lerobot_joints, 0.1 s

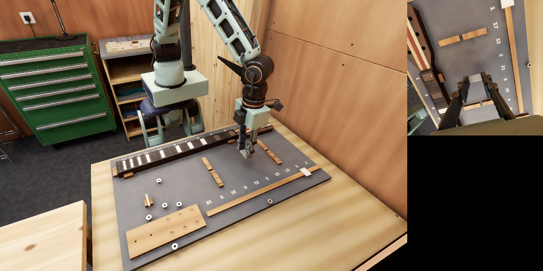R joints 9 34 26 108 -22 43 -57, 496 96 80, 1 0 -100, 100 -6 1, 34. Torso joints 397. Base. Camera 879 -261 561, -69 35 -64, 46 89 -1
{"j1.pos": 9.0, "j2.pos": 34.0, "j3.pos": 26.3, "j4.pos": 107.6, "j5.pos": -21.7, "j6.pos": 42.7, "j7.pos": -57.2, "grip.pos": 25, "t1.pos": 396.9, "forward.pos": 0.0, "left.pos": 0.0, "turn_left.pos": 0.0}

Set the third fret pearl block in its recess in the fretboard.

{"j1.pos": 11.1, "j2.pos": 28.3, "j3.pos": 27.2, "j4.pos": 118.0, "j5.pos": -20.6, "j6.pos": 38.3, "j7.pos": -57.0, "grip.pos": 22, "t1.pos": 396.9, "forward.pos": 0.0, "left.pos": -0.1, "turn_left.pos": 0.0}
